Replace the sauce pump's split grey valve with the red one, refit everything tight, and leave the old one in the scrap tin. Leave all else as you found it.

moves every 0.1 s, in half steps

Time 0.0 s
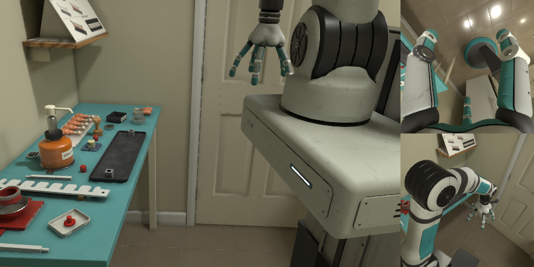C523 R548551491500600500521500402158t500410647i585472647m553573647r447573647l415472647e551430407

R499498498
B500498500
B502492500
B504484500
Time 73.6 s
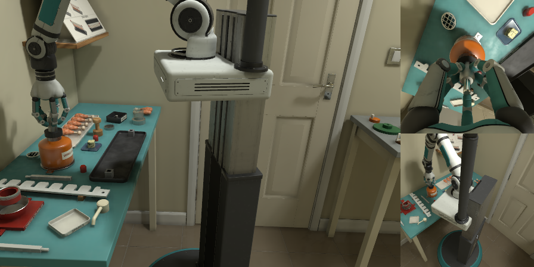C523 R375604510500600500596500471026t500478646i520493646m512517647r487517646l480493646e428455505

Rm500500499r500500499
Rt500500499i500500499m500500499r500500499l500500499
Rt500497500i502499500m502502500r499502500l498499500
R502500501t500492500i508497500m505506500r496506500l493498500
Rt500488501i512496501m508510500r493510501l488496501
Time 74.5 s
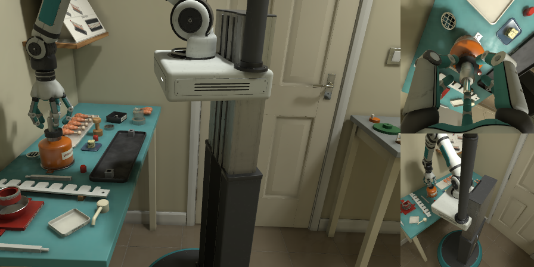C523 R375605510500600500596500471065t500459646i539487646m524533646r476533646l462488646e428455505

Rr498503500
R502502501
R502520501t500499500
R502538501
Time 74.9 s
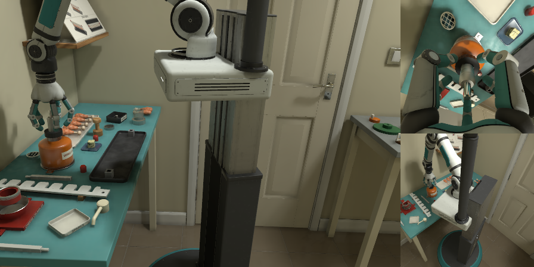C523 R375608510500600500596500471069t500457646i541487646m525535646r475535646l459487646e427456505

R502540501
R501530502
R501516502
hold
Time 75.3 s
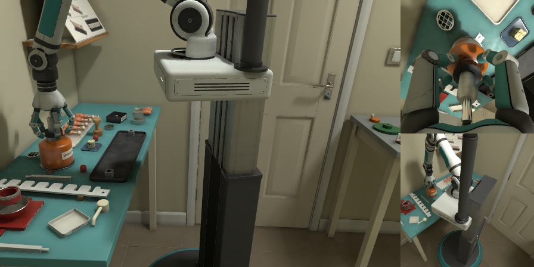C523 R375614510500600500596500471070t500457646i541487646m525535646r475535646l459487646e423461505

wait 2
Rt500503500i497501500m498498500r501498500l502501500
Rt500506500i494502500m496495500r503495500l506502500
Rt500509500i491503500m495492500r505492500l509503500
Rt500510500i489503500m494491500r506491500l510503500
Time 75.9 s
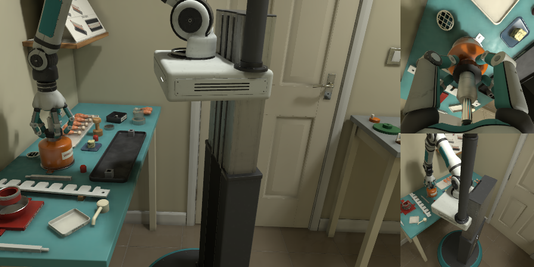C523 R375613510500600500596500471059t500463646i536488646m522531646r478531646l464489646e423461505

Rt500510500i490503500m494491500r506491500l510503500
Rt500506497i490503496m494492496r506492496l509503496
Rt500517491i475508486m485479487r515479486l525508487
Rt500528484i463512475m477468475r523468475l537512475
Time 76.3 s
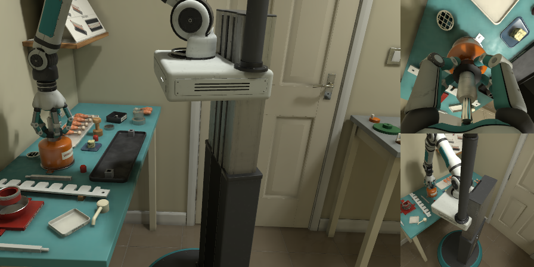C523 R375614510500600500596500471052t500466646i532489647m520527646r480527646l467489646e423461505

R502500501t500528485i462512475r523469476l537512476
R502500501i463512476
R502502501500524500500
R502502501500564500500
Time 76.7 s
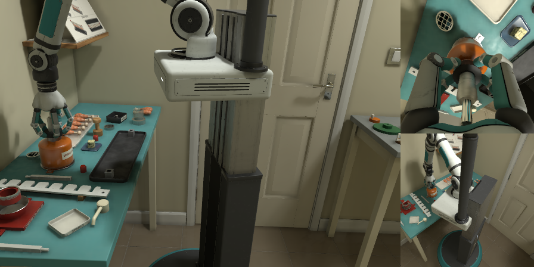C523 R375614510500600500593500464051t500467645i532489646m520527646r481527645l468490645e423461505

R502502501501594498500
R502502501501604498500
R502502501500606500500
R504502501500606500500
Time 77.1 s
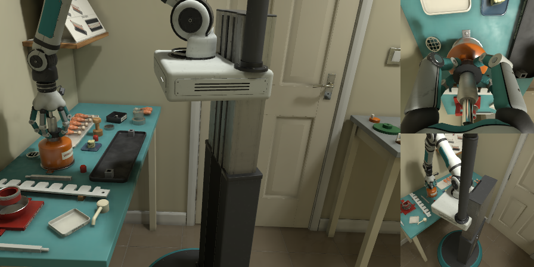C523 R375614510500600500545500411050t500467645i532489646m520527646r481527645l468490645e423462505

R504502501498606499500
R502502499498604499500
R502502499500604500500
R502502501500606500500
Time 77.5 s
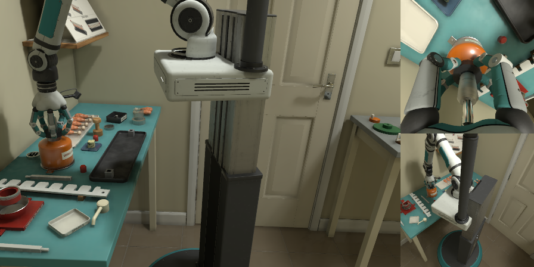C523 R375614510500600500469500405050t500467645i532489646m520527646r481527645l468490645e423462505

R502502501500606500500m476470476l536510477
R502502501500606500500
R502502499498606499500
R502502501498606499500
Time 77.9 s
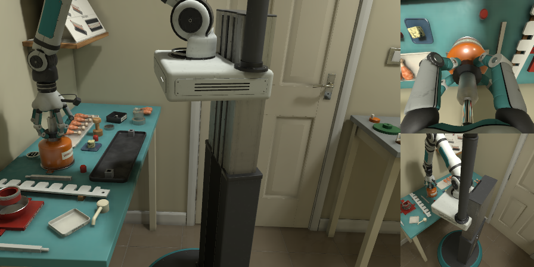C523 R375614510500600500411500455050t500467645i532489646m520527645r480527645l468490645e423462505

R502502501500606500500
R502502499500604500500
R502502501500604500500
R502502501500606500500
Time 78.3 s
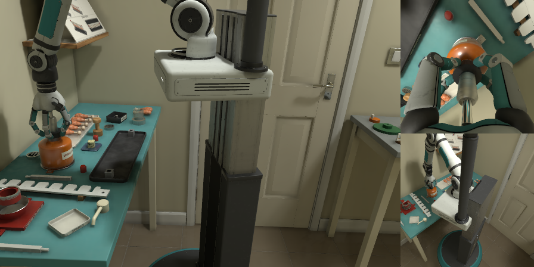C523 R375614510501600500405500531050t500467645i532489646m520527645r480527645l468490645e423462505

R502502501499606502500
R502502501499606502500
R502502501500606500500
R502502501500606500500
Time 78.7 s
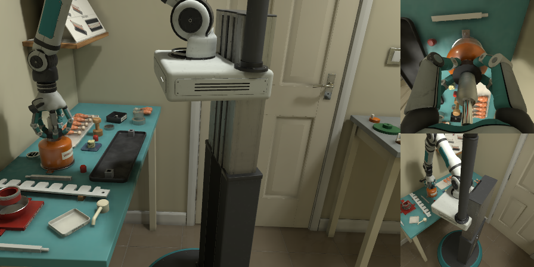C523 R375614510500600500455500589050t500467645i532489646m520527645r480527645l468490645e423462505

R502502501500604500500
R502502501500604500500
R502502501500606500500i464513476r521468477
R502502501500606500500
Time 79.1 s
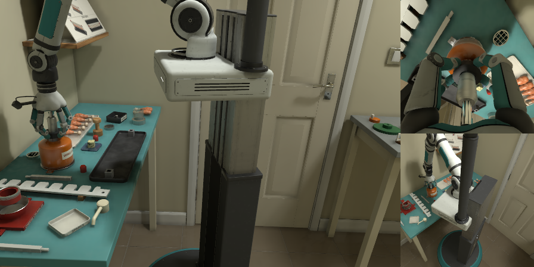C523 R375614510500600500531500595050t500467645i532490646m520527645r480527645l468490645e423462506

R502502501500606500500
R504502501500606500500
R504502501500606500500
R502502499500606500500
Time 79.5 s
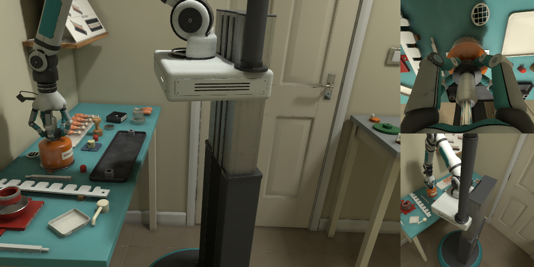C523 R375615510500600499589500545050t500467645i532490645m519527645r480527645l468489645e423462506

R502502499500582500500
R502502501500540500500
Ri464511477m477470477
Rr523469477
